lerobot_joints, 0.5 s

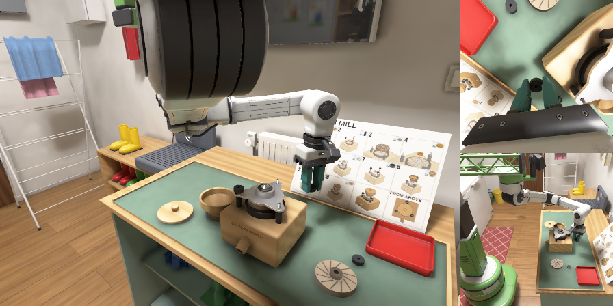R joints -57 67 91 102 -66 -93 -101, 782 13 149, -1 0 -100, -83 55 1, 26. Torso joints 428. Camera 149 -194 516, 73 57 -38, 61 -79 -3
{"j1.pos": -57.0, "j2.pos": 66.7, "j3.pos": 91.2, "j4.pos": 102.0, "j5.pos": -66.3, "j6.pos": -93.0, "j7.pos": -101.0, "grip.pos": 27, "t1.pos": 428.0}

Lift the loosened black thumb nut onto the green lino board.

{"j1.pos": -44.4, "j2.pos": 64.1, "j3.pos": 98.5, "j4.pos": 86.5, "j5.pos": -63.4, "j6.pos": -79.7, "j7.pos": -49.7, "grip.pos": 17, "t1.pos": 428.5}
